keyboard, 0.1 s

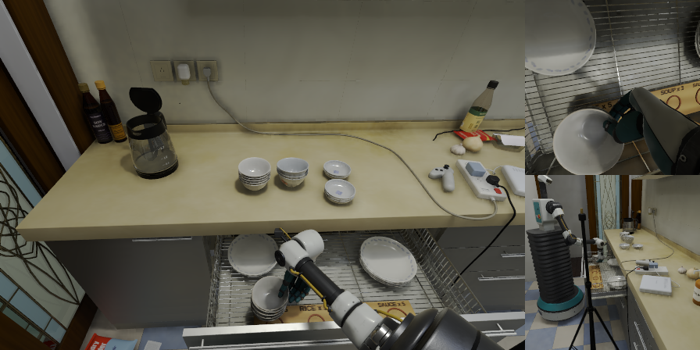R 77 803 409, -50 72 -49, 50 70 51, 8, tips 20 38 123, 17 63 125, 4 59 123, -12 55 121, -27 60 109. Base. Head -38 37. Camera 1487, 1 62 79, 100 -1 0

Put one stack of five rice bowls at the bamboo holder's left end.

> d1 f7 s3 k1 j2 x8 thumb -2 0 0
